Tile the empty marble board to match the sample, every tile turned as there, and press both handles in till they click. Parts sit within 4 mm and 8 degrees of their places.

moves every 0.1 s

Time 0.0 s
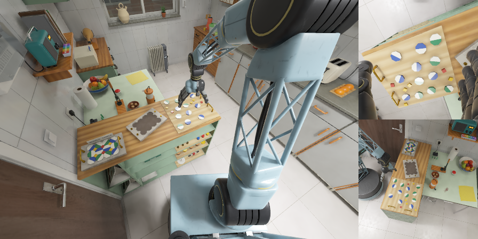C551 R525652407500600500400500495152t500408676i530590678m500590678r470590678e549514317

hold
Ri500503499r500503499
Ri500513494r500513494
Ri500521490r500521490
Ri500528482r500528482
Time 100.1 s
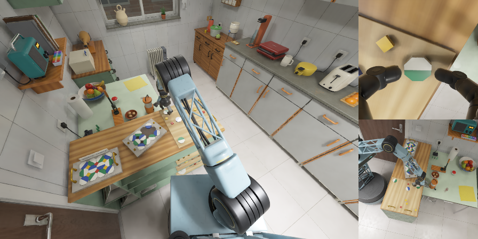C551 R472719445500600500429500570053t500461661i530625657m500537664r470625657e496573362

R503503504501496500500
hold
hold
hold
R501503500
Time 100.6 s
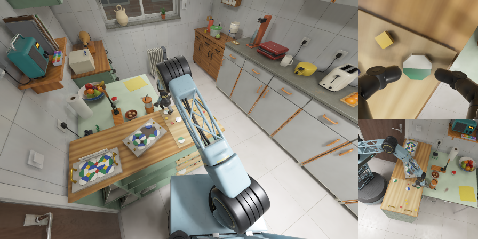C551 R472720446500600500427500569053t500461661i530625657m500537664r470625657e497573363

R501506501500501500500
R501508501
R500507500e497506502
R500505500e497504501
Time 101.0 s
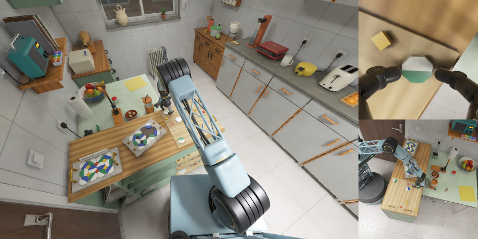C551 R472723446500600500428500569053t500461661i530625657m500537664r470625657e496575364

R500502500e499502501
hold
hold
Rt500502498m500498498
Rt500505496m500495496
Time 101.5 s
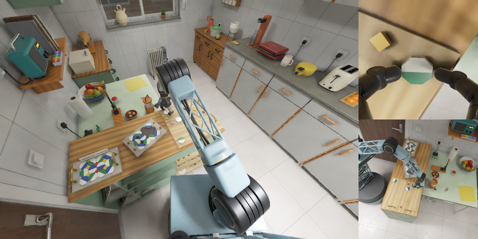C551 R472723446500600500428500569053t500461661i530625657m500537664r470625657e496576364

hold
Rm500496498
Rm500496499
Rt500501500m500495500
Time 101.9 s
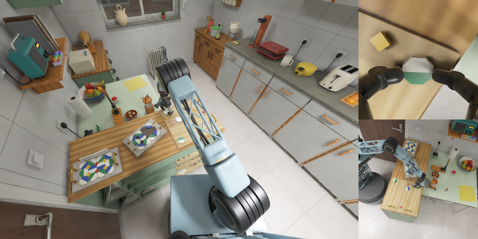C551 R472723446500600500428500569043t500465657i530625657m500532660r470625657e496576364

Rt500498502m500499500
Rt500499502i500498502m500497499r500498502
Rt500500501i500493506r500495504
Rt500501499m500496498r500494505
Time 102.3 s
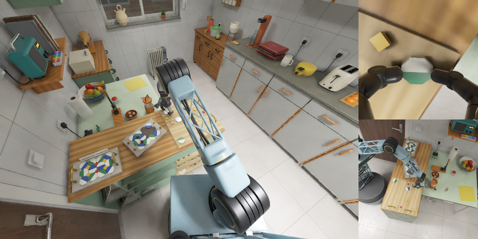C551 R472723446500600500428500569043t500464659i530621660m500530660r470621660e496576364

Ri500492506m500497499r500494505
Ri500493506r500493505
Rt500502499i500493505r500493505
Ri500494504
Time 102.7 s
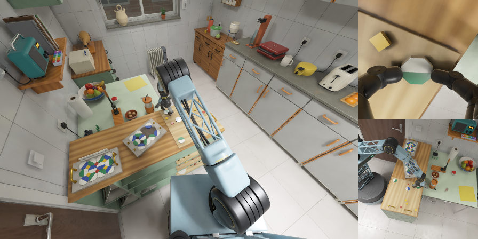C551 R472723446500600500428500569043t500463658i530613667m500530660r470614666e496576364

R500496500i500499501r500494504
R500491499i500497502r500494504
R496486494500502501500i500497502r500494504
R490484488499505500500i500499500
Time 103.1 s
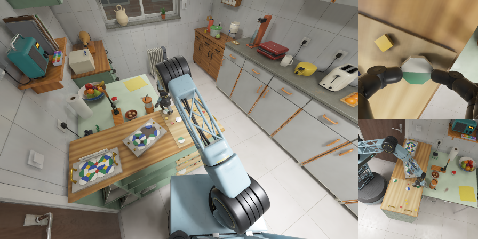C551 R471719445500600500430500571043t500463658i530609669m500530660r470607670e496573363

R480487478499510500500i500499500
R472493468500514500500i500498501r500498501
R465497461500517500500i500496502e469488471
R461498456500519500500
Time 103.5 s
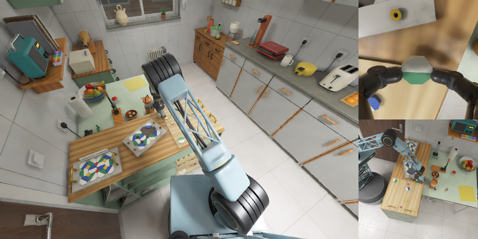C551 R458717430499600500447500585043t500463658i530607670m500530660r470605671e487567353

R459500453500520499500
R459500453500520499500
R459500453499520500500
R460500455499519500500
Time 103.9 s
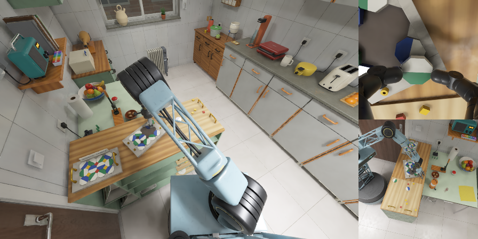C551 R441717410500600500476500597043t500463658i530605671m500530660r470605671e474564338

R466501462499516500500
R473503470500512500500
R483504480500508500500
R490503487500505500500
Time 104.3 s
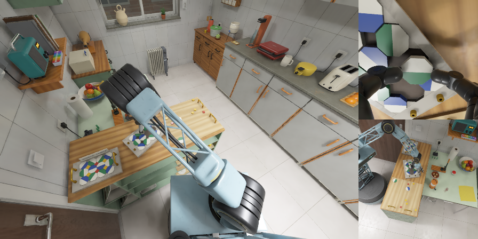C551 R431718398500600500493500600043t500463658i530605671m500530660r470605671e465564328

R495502494
hold
R501500500499500501500
hold
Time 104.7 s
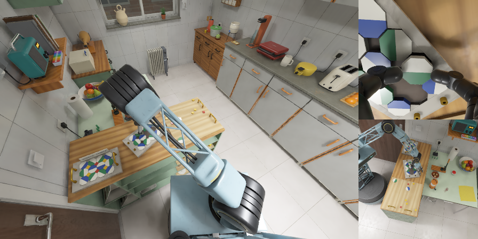C551 R430718397500600500494500600043t500463658i530605671m500530660r470605671e464564327

R501499500500501500500
hold
hold
R500501501
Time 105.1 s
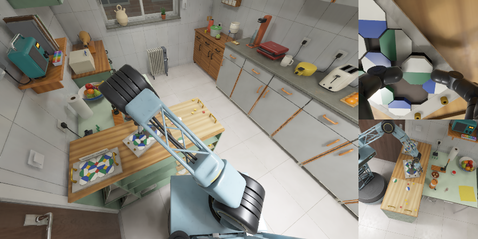C551 R430718397500600500495500600043t500463658i530605671m500530660r470605671e464564327

R500501500500499500500
R500502499i500501500r500502499
R500503500i500502499
R500504500i500502499r500503498
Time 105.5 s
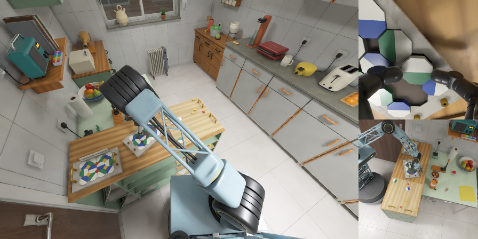C551 R429720397500600500494500600043t500463658i530607670m500530660r470606670e464565327

R500505500i500502499
R500505500i500502499r500502498
R500504500i500502499r500502499
R500502501
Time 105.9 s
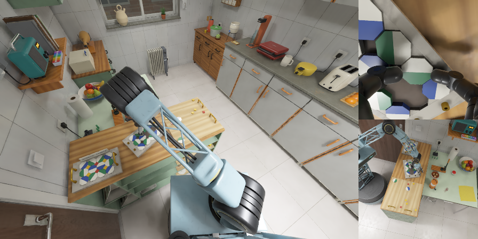C551 R429722397500600500494500600043t500463658i530609669m500530660r470609669e463566328

R500501501t500501499m500498499e497502498
R500500500t500501500m500499500r500499500
Rt500500501i500499500m500501500
Rr500499500
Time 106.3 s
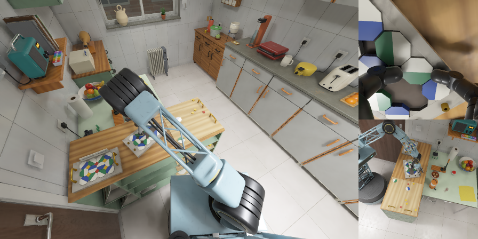C551 R429722397500600500494500600043t500463659i530609669m500530660r470608669e463567327

Rt500499501m500502500
Rt500498502i500503498m500503500r500503498
Rt500499501i500509494m500504501r500509494
Ri500511493m500504501r500513492
Rt500501499i500510493r500511492
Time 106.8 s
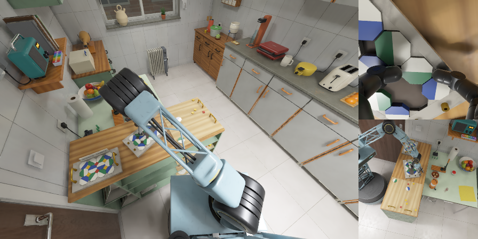C551 R429722397500600500494500600048t500462660i530616664m500534661r470615664e463567327

Ri500506495
hold
Ri500504496m500501501
Ri500505496
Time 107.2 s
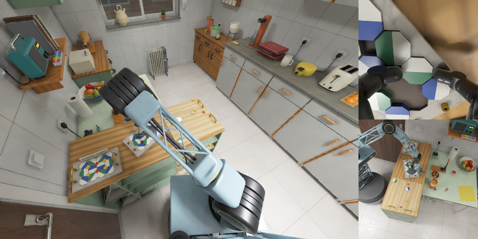C551 R429722397500600500494500600048t500463659i530618663m500534661r470622659e463567327

R500499500i500505496
R500495500i500505496
R501489500t500498502m500503503
R507484498r500501499
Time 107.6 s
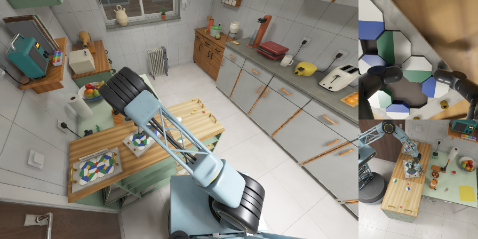C551 R429720397500600500494500600049t500463659i530622659m500536662r470622659e463565327

R516481495500499500500t500498502i500502498m500501502r500502498
R529483491500497500500
R541486488500496500500i500503497r500502498
R552492485500496500500
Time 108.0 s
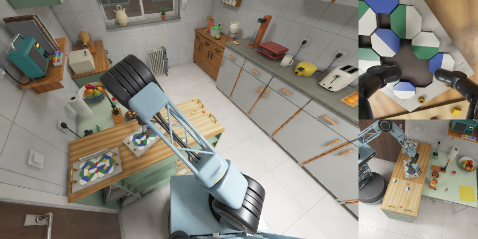C551 R438713395500600500491500600052t500461661i530622660m500537664r470623658e471555325

R558497482500495500500i500504496
R561500481499495499500r500501500
R562500481499495499500i500504496e530480506
R561500481499495499500i500503497
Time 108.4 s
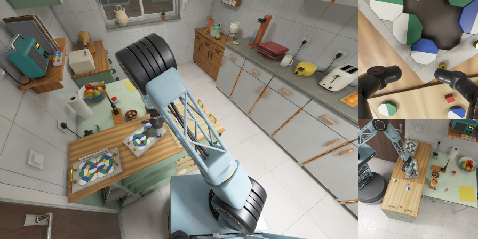C551 R467712386500600500482499598052t500461661i530622660m500537664r470626656e485544328

R561501481500495499500
R561506482500495500500
R559513483499495500500
R550515485499495499500i500503497
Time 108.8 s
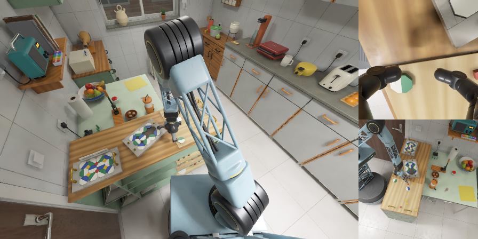C551 R493715378499600501475499597052t500461661i530621660m500537664r470625657e501538335

R539514488499496499500
R526511491
R517507495500499500500i500503497
R508503498
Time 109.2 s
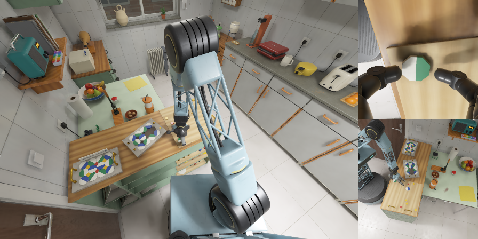C551 R505719374500600500470500596052t500461661i530620661m500537664r470625657e510539342

hold
Ri500503497
hold
R500501500i500506494
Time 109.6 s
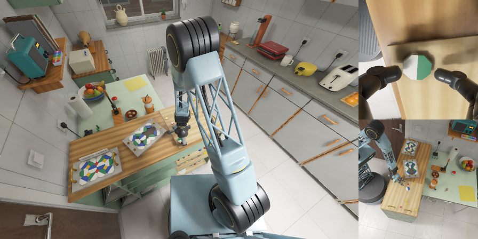C551 R506720374500600500470500596052t500461661i530618663m500537664r470625657e511539343

R500503500i500507494
R500506500
R500507500i500503497
R500507500i500503497
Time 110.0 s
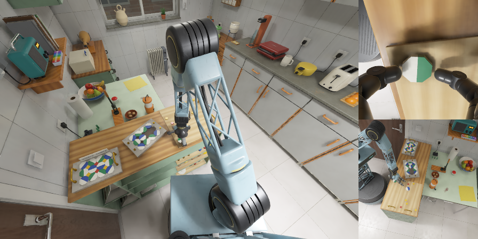C551 R506722374500600500470500596052t500461661i530623659m500537664r470625657e510541344

R500504500500501500500
R501502500i500505496
hold
hold
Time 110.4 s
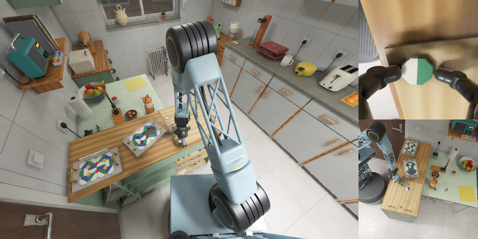C551 R506723374500600500471500596052t500461661i530624658m500537664r470625657e510542346

Ri500501499
Rt500503496m500497496
Rt500505496m500495496
Rt500504497
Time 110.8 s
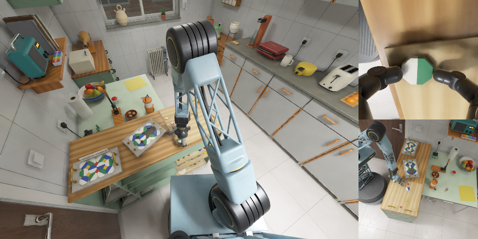C551 R506723374500600500471500596047t500464659i530625657m500534661r470625657e510542346

Rt500503499m500496499
Rm500495500
hold
Rt500498502m500498499
Rt500500501i500496504m500497498r500497503
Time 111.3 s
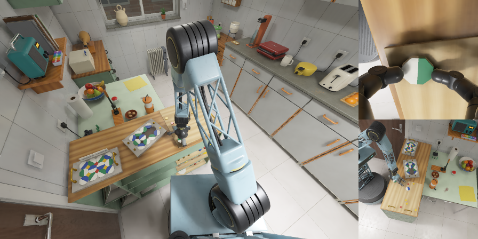C551 R506723374500600500471500596043t500465658i530625657m500531661r470625657e510541345

Ri500494505r500494505
Rt500502498i500493506r500493506
Ri500494505m500498500r500494505
Ri500494505r500494504
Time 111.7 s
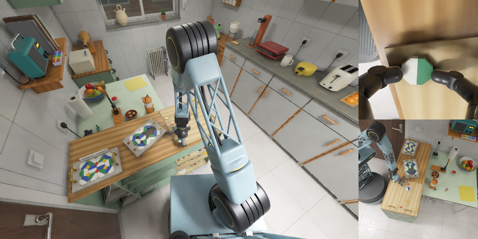C551 R506723374500600500471500596043t500464658i530618663m500530660r470618662e510542346

hold
R500498500i500498502m500497499r500496503
R500494500r500493504
R496489501500501500500m500496499r500493505
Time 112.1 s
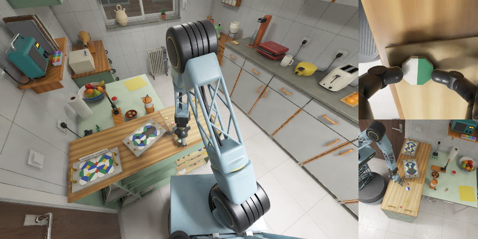C551 R506722374500600500471500596043t500464658i530614666m500531660r470613666e511541345

R490485504500504500500
R480486508500510500500
R469491513500516500500i500501499r500498501
R458496518500520500500
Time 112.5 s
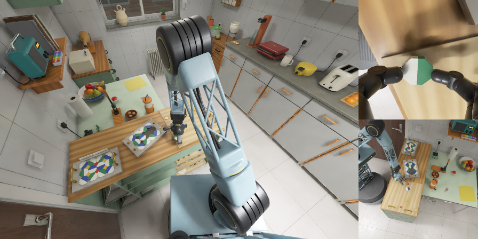C551 R500717377500600500482500598043t500464658i530613667m500530660r470607670e503539338

R451499520500524500500
R447500522500526500500e449519480
R445499523500527500500
R444500523500527500500
